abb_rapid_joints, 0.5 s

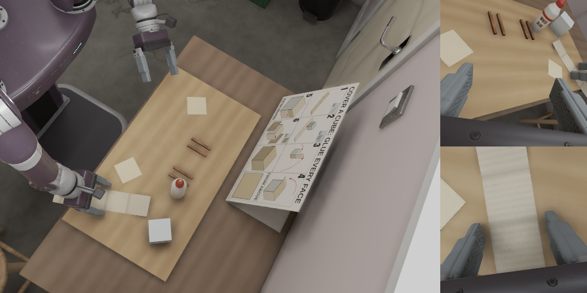R joints 17 23 45 109 137 25 5, 416 -229 26, 43 17 -89, 37 -93 0, 74. L joints 28 -3 68 115 -69 -60 -152, 370 151 132, 66 -56 -50, -40 -82 40, 94. Torso joints 676. Base. Camera 661 -338 1136, -3 36 -93, 86 48 16
T_ROB_R: MoveAbsJ [16.8,23.1,44.9,108.6,136.8,24.7,5.1], vmax, fine, tool0;
T_ROB_R: g_MoveTo 73.9;
T_ROB_L: MoveAbsJ [28.1,-2.7,67.5,115.3,-68.5,-60.2,-152.3], vmax, fine, tool0;
T_ROB_L: g_MoveTo 94.0;
Set_torso [676.3];
Set_base [0.0,0.0,0.0];

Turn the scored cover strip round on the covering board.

T_ROB_R: MoveAbsJ [16.6,23.4,44.5,108.5,136.0,24.5,5.8], vmax, fine, tool0;
T_ROB_R: g_MoveTo 67.9;
T_ROB_L: MoveAbsJ [28.1,-2.8,67.4,115.4,-68.6,-60.1,-152.2], vmax, fine, tool0;
Set_base [0.0,0.2,0.0];
